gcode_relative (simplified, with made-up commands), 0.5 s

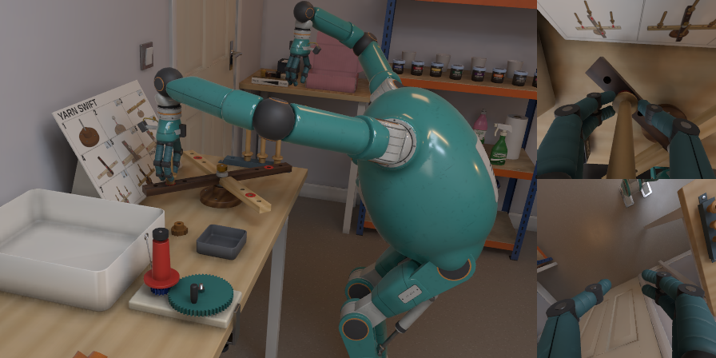R 420 -320 237, 1 1 -100, 41 91 1, 42, tips 0 -30 145, 12 29 147, -12 29 147. L 610 360 103, -1 1 -100, 0 -100 -1, 29, tips 0 23 146, 12 -23 147, -12 -23 146. Base. Camera 78 1530 617, 21 -90 -38, -97 -25 6

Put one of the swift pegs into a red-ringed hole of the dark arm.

T1 G91 G1 X0.0 Y0.0 Z0.0 A0.0 B0.0 C0.0 S42.0
T2 G91 G1 X0.0 Y0.0 Z0.0 A0.0 B0.0 C0.0 S40.1
T2 M100 (thumb) 0.0 7.7 0.5
T2 M100 (index) 0.0 -7.0 0.2
T2 M100 (middle) 0.0 -6.9 0.2
